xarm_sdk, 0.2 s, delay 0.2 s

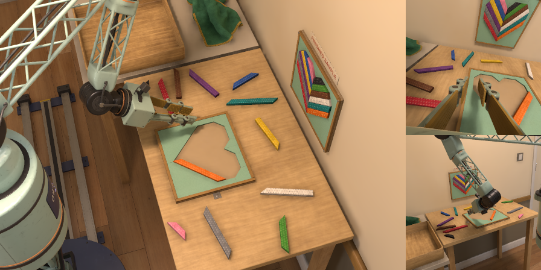R 600 242 887, 82 -1 -58, 0 -100 2, 32. Camera 363 -850 2343, 15 56 -82, 95 -30 -3
arm.set_servo_cartesian([599.6, 242.1, 886.6, 177.7, -54.6, 2.1])
arm.set_gripper_position(153)

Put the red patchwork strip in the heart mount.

arm.set_servo_cartesian([594.1, 291.7, 880.7, 180.2, -54.7, 25.7])
